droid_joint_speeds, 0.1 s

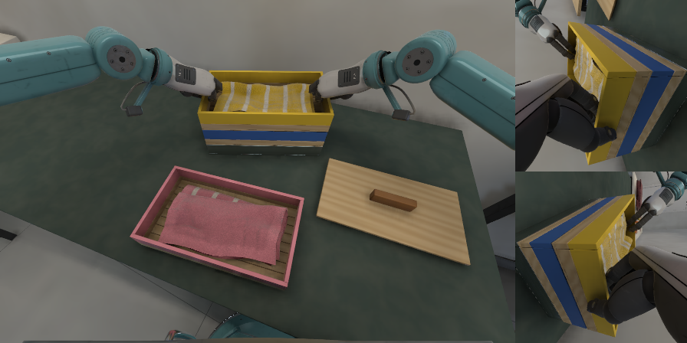R joints 79 45 -63 93 80 -49 -62, 651 -167 128, 64 -1 -77, 2 100 0, 1, tips 14 37 124, 20 53 126, 4 54 125. L joints 104 42 -98 90 96 -30 -61, 660 128 129, 64 -2 -77, 2 100 0, 1, tips 16 -37 124, 23 -53 126, 3 -53 125. Torso joints 206. Base. Head 0 55. Camera 185 0 468, 57 0 -82, 0 -100 0

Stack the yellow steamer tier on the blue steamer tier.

[-0.02, -0.02, 0.00, -0.04, 0.01, 0.02, -0.04, 1.00, 0.000, 0.000, 0.000, 0.000, 0.000, 0.000, 0.000, 0.000, 0.000, -0.04, -0.01, 0.02, -0.05, 0.05, 0.00, -0.08, 1.00, 0.000, 0.000, 0.000, 0.000, 0.000, 0.000, 0.000, 0.000, 0.000, 0.000, 0.000, 0.000, 0.00, 0.00, 0.00]
